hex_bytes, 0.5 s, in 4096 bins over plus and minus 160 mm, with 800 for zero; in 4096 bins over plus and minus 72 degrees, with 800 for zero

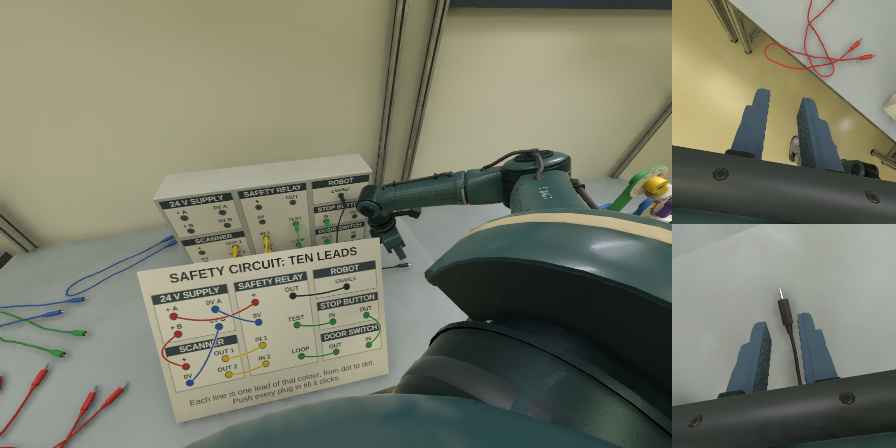R 184 513 488, 49 87 5, 13 -2 -99, 24. L -509 217 -133, -31 89 35, 75 0 66, 25. Base. Head -41 40. Camera 585, 0 64 77, 100 0 0

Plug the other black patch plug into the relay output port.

79E7F7A238227EB7E4C82800800800800800800C6A800800800800800
